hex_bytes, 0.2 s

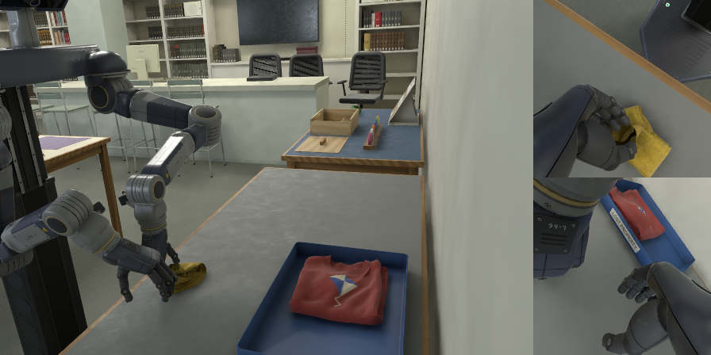R -278 502 755, 0 100 0, 98 0 19, 59, tips 15 10 125, 21 84 126, 4 84 125, -12 84 122, -28 87 109. L -270 545 927, 40 76 52, 46 -65 60, 24, tips 15 -27 125, 21 -66 126, 4 -66 125, -13 -67 122, -28 -69 109. Base. Camera 599, -2 32 95, 100 5 0

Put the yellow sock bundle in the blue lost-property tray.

80080080080080080061680080080080080080080080080080080080080080080080984D7828C081C7D5C16800800800800800800800800800800800800800800800800800800
